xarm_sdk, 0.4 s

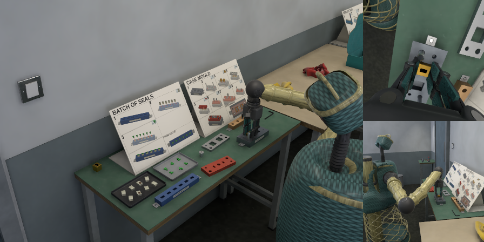R 407 -544 51, 0 -1 -100, 91 -41 0, 28. Base. Camera 172 1103 1058, 29 -81 -50, -94 -34 0
arm.set_servo_cartesian([407.1, -543.5, 51.0, 179.8, 0.2, 65.6])
arm.set_gripper_position(210)
base.move(0.0, 0.0, 0.0)

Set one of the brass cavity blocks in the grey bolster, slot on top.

arm.set_servo_cartesian([406.9, -543.2, 50.9, 179.9, 0.3, 65.6])
arm.set_gripper_position(303)
